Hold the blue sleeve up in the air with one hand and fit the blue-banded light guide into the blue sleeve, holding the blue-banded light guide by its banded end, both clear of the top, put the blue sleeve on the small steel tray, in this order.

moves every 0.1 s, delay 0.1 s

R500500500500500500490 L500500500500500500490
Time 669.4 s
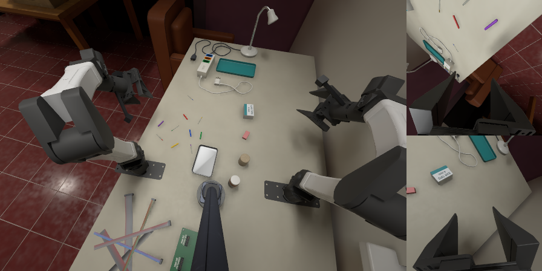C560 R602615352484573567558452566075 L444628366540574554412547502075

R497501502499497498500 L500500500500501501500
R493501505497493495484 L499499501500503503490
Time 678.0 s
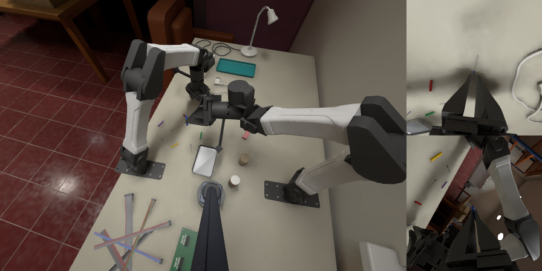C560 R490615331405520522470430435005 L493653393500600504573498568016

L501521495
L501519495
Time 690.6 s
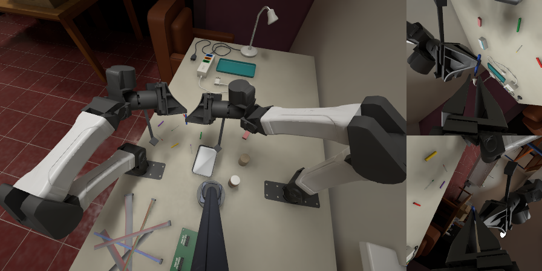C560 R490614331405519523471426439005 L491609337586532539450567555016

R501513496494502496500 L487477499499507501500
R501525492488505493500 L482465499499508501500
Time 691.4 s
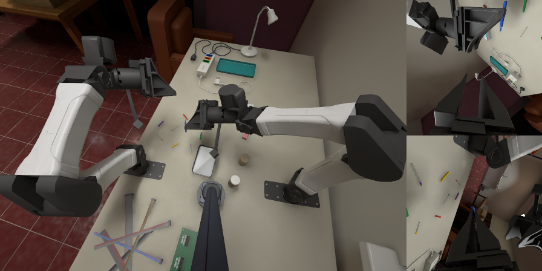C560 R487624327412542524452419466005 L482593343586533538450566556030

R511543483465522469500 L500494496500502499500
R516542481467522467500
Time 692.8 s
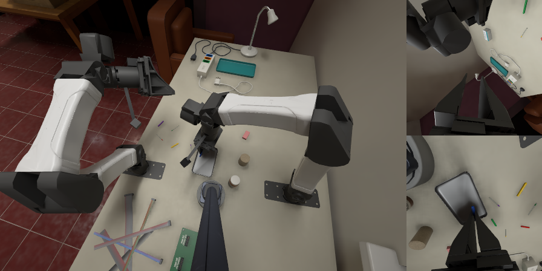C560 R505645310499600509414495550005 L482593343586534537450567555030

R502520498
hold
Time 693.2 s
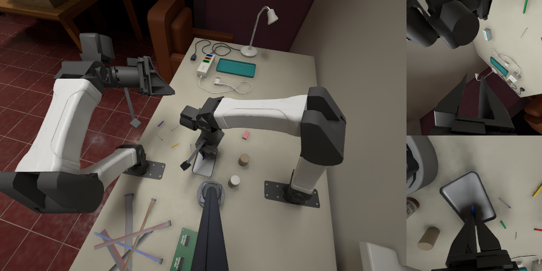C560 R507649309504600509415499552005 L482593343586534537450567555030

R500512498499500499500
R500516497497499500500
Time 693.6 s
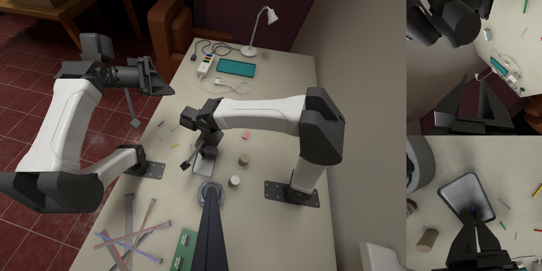C560 R506650309503600509415498553005 L482593343586534537450567555030

R500524498
R500523499
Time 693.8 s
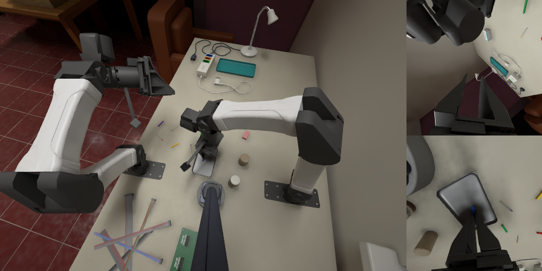C560 R506652309503600507415499553005 L482593343586534537450567555030

R501522499
R501520499499499500510
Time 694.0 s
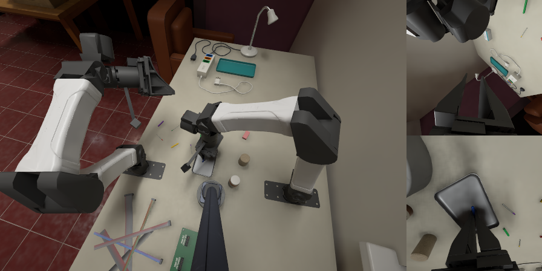C560 R506655309503600507415499552005 L482593343586534537450567555030

R502519498499499499505
R506519496498499497500
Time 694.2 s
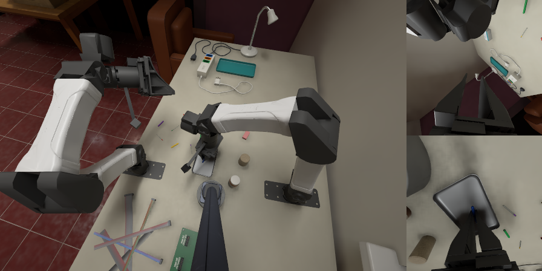C560 R506655309502600507415498552015 L482593343586534537450567555030

hold
R506517497
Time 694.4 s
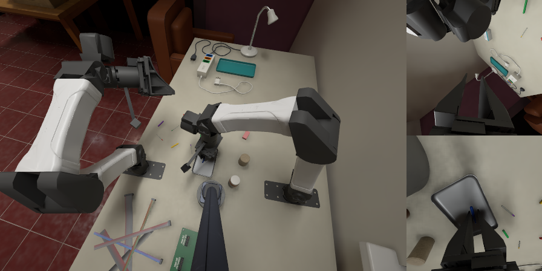C560 R506655309501600507415497552015 L482593343586534537450567555030

R505506497499499498510
R504494498500499499505
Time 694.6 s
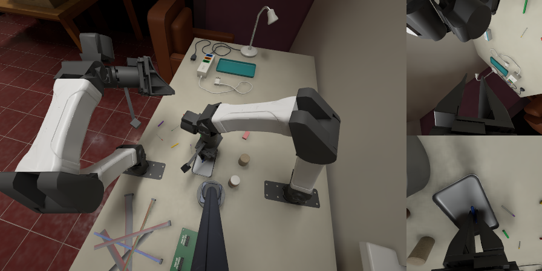C560 R506655309502600507415498552011 L482593343586534537450567555030

R506487497
R508481496499500497500
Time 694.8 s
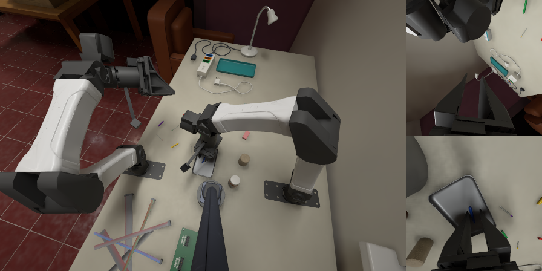C560 R505654309501600507414497552015 L482593343586534537450567555030

R507468495499500497500
R504455494499501498514
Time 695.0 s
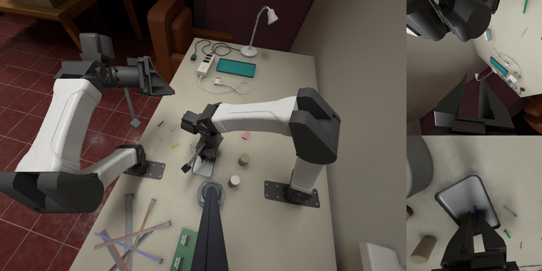C560 R507654308503600506414500552015 L482593343586534537450567555030

R502444494500501499500
R503440493
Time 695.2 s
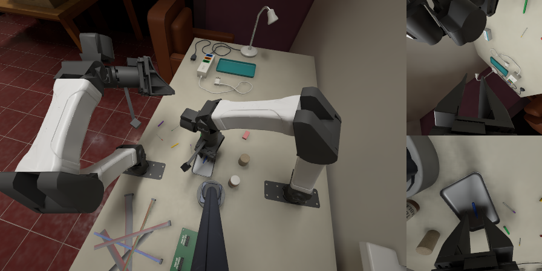C560 R507649308504600505414501552029 L482593343586534537450567555030

R503447493501501500500
R503459494501501500500
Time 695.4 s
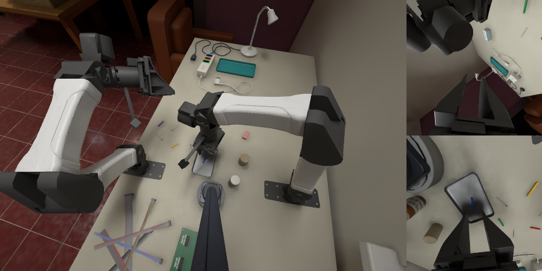C560 R506641308503600506415500552029 L482593343586534537450567555030

R505477497
R506491500501500498500
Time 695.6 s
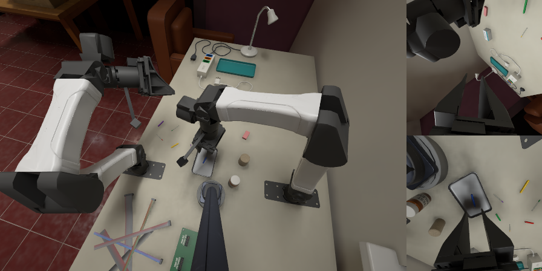C560 R506635307503600506415499552029 L482593343586534537450567555030

hold
hold
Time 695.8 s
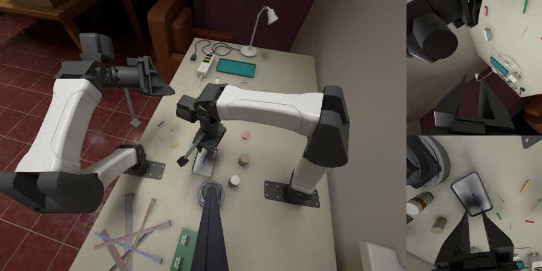C560 R507635307504600506415501552029 L482593343586534537450567555030

hold
hold
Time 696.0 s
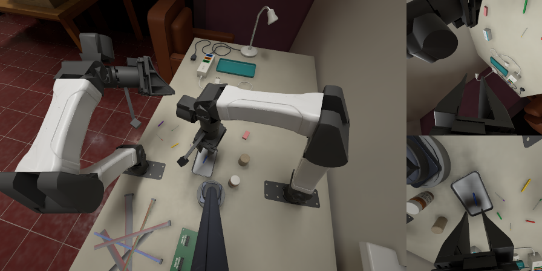C560 R507635307504600506415501552029 L482593343586534537450567555030

hold
hold
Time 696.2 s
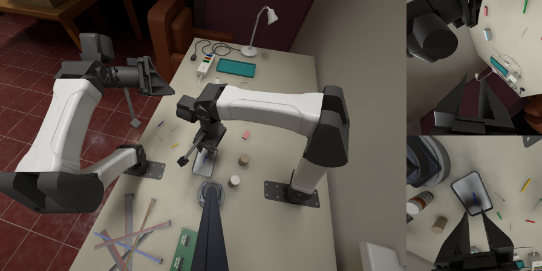C560 R507635307504600506415501552029 L482593343586534537450567555030

hold
hold
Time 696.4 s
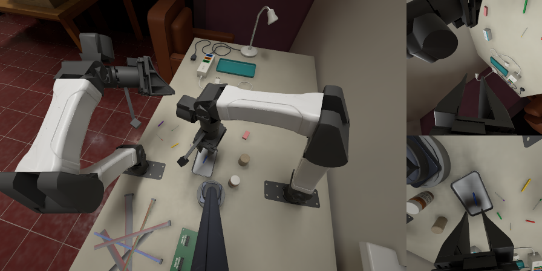C560 R507635307504600506415501552029 L482593343586534537450567555030

hold
hold
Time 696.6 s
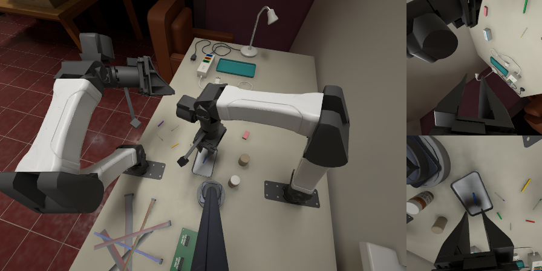C560 R507635307504600506415501552029 L482593343586534537450567555030

done
